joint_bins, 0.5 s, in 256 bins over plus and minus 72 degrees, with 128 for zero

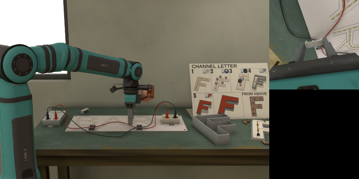R joints 43 -5 110 0 75 52, 453 -370 55, 0 1 -100, 100 -10 -1, 51. Camera -915 -343 533, 97 -3 -24, -3 -100 0

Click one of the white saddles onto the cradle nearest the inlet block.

130 133 124 128 126 121 95
